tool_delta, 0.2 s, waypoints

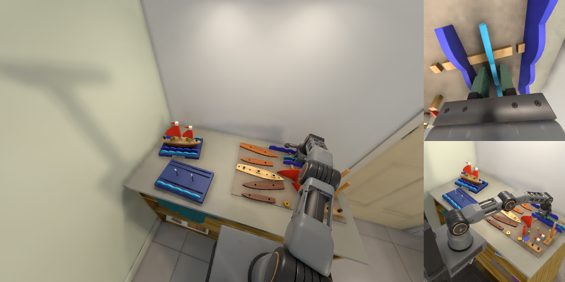R 547 723 547, 4 99 14, 26 -14 95, 24. Base. Camera 1556, 0 71 70, 100 0 0

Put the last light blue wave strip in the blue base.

R500500500500500500476 B500500500
